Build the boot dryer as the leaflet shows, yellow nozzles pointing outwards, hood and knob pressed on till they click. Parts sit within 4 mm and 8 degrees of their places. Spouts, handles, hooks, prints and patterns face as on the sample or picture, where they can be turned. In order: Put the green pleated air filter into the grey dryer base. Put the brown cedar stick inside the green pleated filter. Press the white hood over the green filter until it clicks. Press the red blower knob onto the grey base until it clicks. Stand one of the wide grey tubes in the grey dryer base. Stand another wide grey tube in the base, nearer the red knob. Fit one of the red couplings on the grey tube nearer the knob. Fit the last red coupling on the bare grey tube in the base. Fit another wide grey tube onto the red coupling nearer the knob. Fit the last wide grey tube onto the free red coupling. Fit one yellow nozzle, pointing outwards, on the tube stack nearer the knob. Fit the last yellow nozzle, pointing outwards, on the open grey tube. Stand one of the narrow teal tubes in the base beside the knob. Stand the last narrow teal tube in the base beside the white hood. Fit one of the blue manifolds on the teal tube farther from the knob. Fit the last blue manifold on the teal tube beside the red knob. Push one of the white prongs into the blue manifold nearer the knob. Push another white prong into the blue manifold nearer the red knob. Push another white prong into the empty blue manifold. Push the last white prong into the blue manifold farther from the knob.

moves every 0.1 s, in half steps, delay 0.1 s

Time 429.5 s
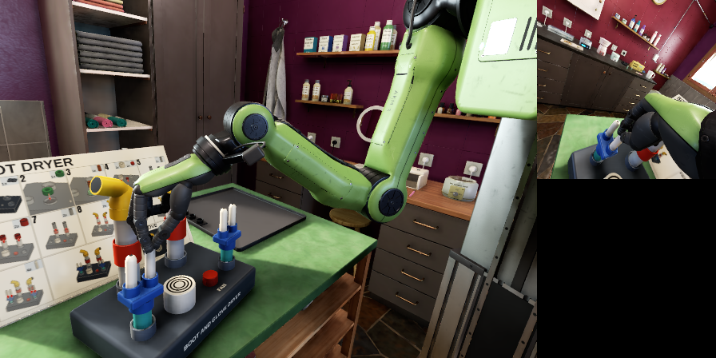C517 R466554344485598487405482475000t516547622i525554626m506551624r490542557e558542380

R499530502r500500502
hold
Rt500504499i498494498
hold
R498532499t500506499i498493498m500496499r500500499
R496534498t500507498i497492498m500495498
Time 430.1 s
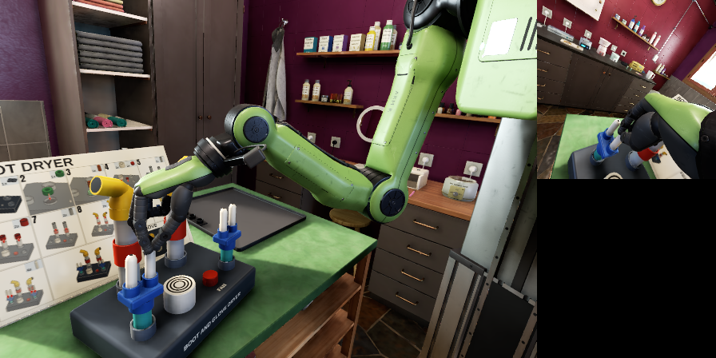C517 R466554344485598486405482475000t516547622i525555626m505551624r490542559e558542380

R496532498
R495532497t500504499i498493498m500496499r500500499
R492528494503498495500
R490526493t500502500i498494498m501498499
R494522495r500500501
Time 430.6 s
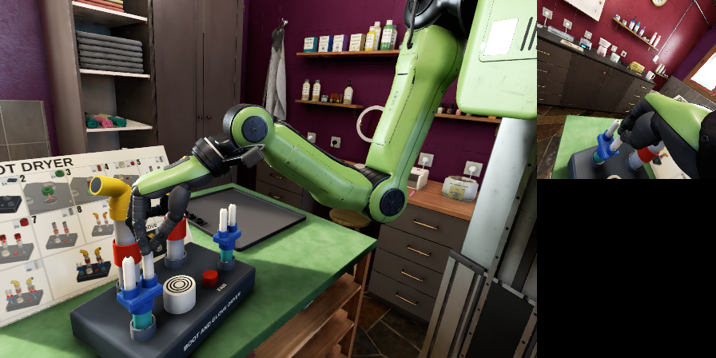C517 R466554343485598486405481475000t516548623i525555626m505550625r490542557e558542379

R496518498
R499514502t499502499m500498499r500499502
R500510504
R500506504
R501502503t499504498i498493497m500497498
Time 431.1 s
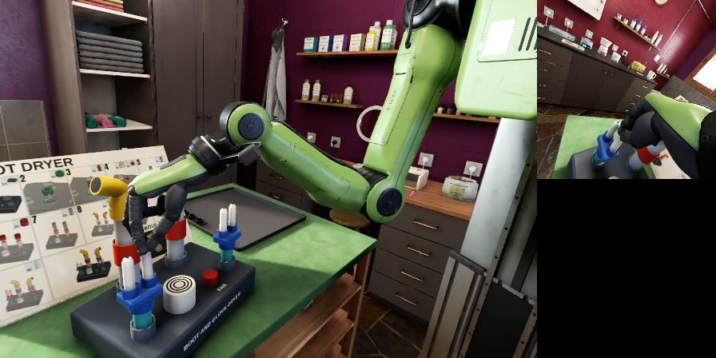C517 R465553343486598487405483474000t517547623i525555626m506550625r490542559e557541379

Rt500506497i498493497m500496498r500501499
Rt500508497i498493497
Rt500509497i498492497m499496498r500501498
Rm499495498
R499500502m499496498
R502484501t500503498i498496498m500499499r500499501
R502468501501498498500t499493500i500502499m501506500r500499505
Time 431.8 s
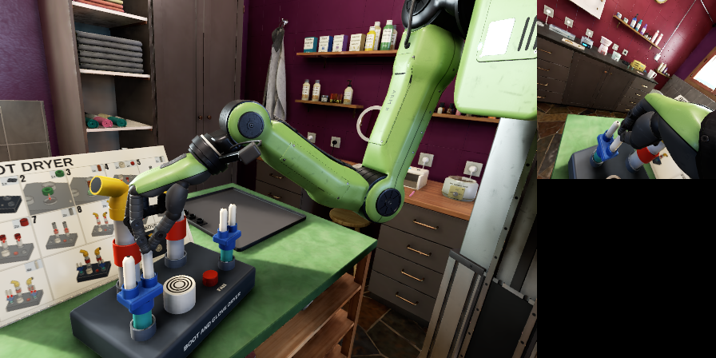C517 R466553344487598487405484474000t516547623i524554626m506550625r490543557e557541379

R503466504507496495500t499487501i500507500m501510501r500498508
R505472509512492490500t499487502m500510501r500498507
R514470513513492486500m500506501
R524462519514492485500r500500502
R538448523512494490500
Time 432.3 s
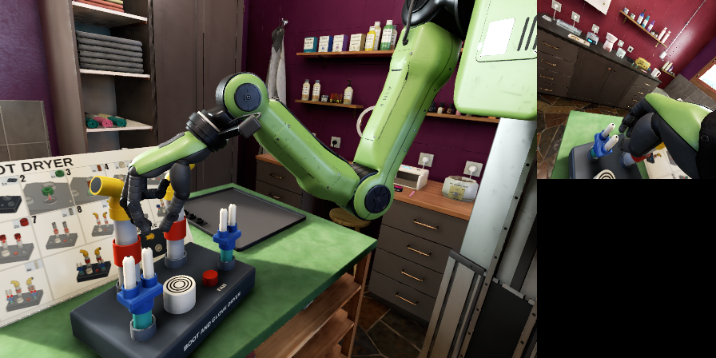C517 R467545346493600494405492469011t515534624i524560626m506561625r490540565e550539378

R548438526507496495500
R549440522
R545446518
R534460512499502502500
R522474509497502505500
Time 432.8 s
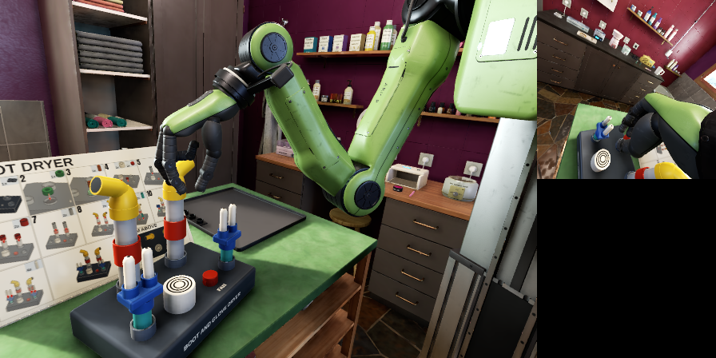C517 R479531351498600499406498466013t515533625i524560626m506561625r490540566e546538377

R512488503
hold
hold
hold
hold
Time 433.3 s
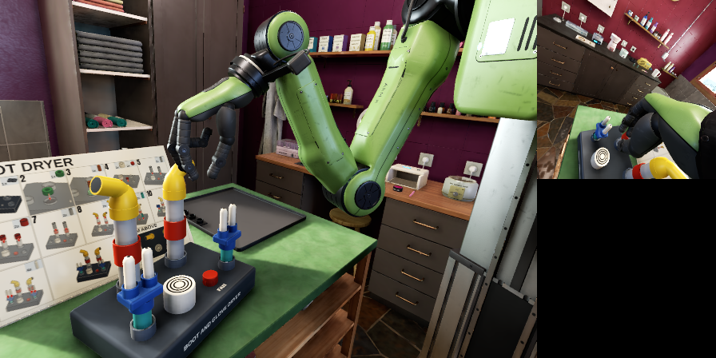C517 R482527353496600498406495467013t515533625i524560626m506561625r490540566e546538378

Rt500497500i500503500m500503500
Rt500488500i500512500m500511500
Rt500480500i499517500m500518500
Rt500475499i499522500m500520500
Rt500473500i500527500m500524501
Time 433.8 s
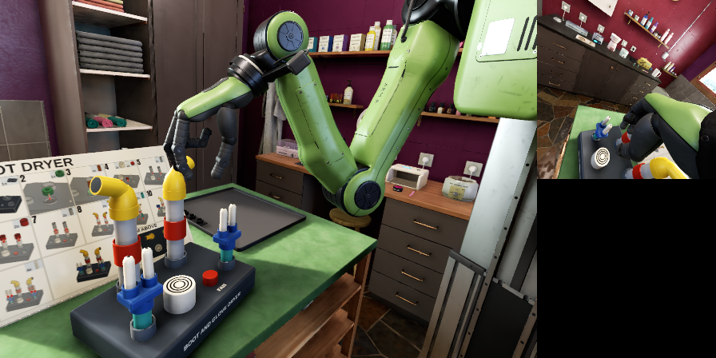C517 R482527352496600498406495467033t515523625i524571626m506571626r490540566e546538378

Rt500476499i500528499m500528500
Rt500482498m500522499
Rt500490498i500509498
hold
hold
